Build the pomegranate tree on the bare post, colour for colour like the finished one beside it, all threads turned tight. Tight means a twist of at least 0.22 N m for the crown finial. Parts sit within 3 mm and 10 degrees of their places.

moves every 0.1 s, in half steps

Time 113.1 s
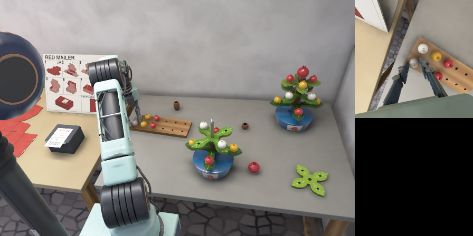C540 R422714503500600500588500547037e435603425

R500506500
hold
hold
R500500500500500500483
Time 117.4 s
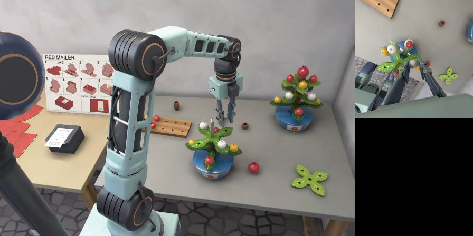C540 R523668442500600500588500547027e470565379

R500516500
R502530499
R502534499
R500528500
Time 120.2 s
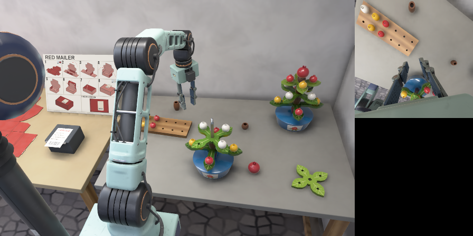C540 R486680487500600499584500554037e464579406

R406534550
R404532549503496500500
R402530548501494502500
R400528547500494500500
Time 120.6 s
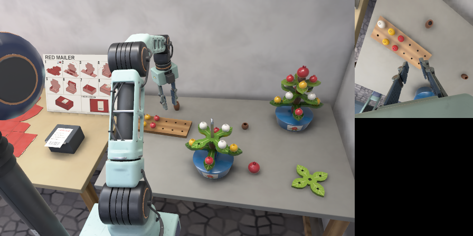C540 R466686497500600500582500557037e457585414

R400528547500496500500
R402528546
R402528546501498502500
R403530544
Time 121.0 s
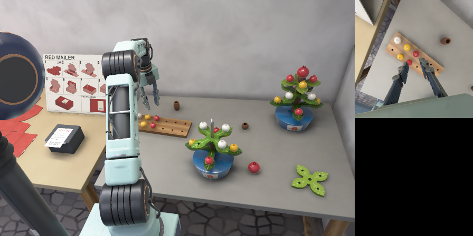C540 R444692507500600499581500558037e448595422

R402534546
R413538541
R433538532
R455532521
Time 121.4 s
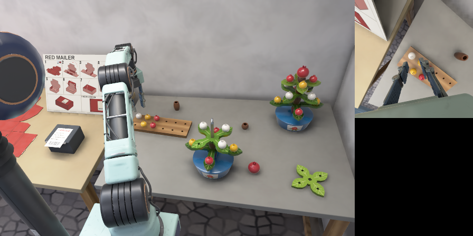C540 R427701515500600499581500558037e439609429

R479524510
R493514504
R500506500
hold
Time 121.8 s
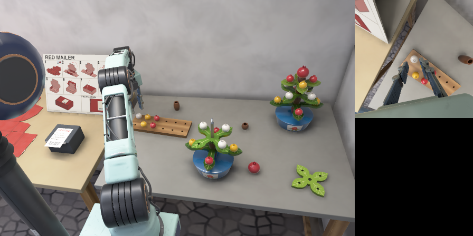C540 R425703515500600500581500558037e438612431

hold
hold
hold
R501516502
R501532502
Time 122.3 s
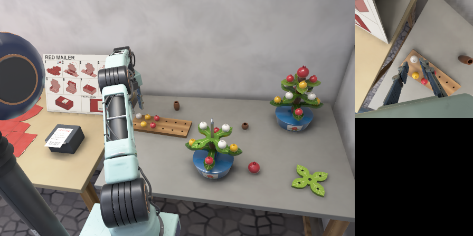C540 R426704515500600500581500558037e438612431

R501546502
R501546502
R500536500
R500520500
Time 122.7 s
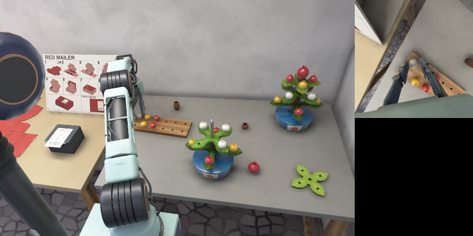C540 R426713516500600500581500558037e438616432

R500508500
hold
hold
R500500500500500500483
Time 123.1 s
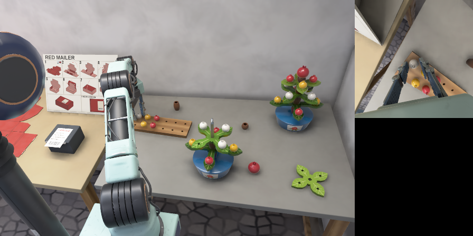C540 R426714515500600500581500558037e438617433

hold
hold
hold
R500496500
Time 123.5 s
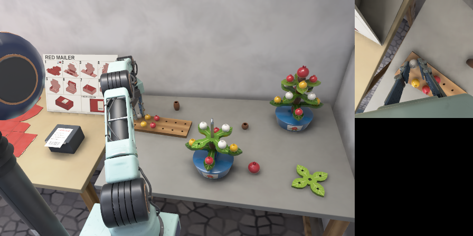C540 R426714516500600500581500558028e438617433

R500482500500500500492
R500464497
R508446488
R519438476
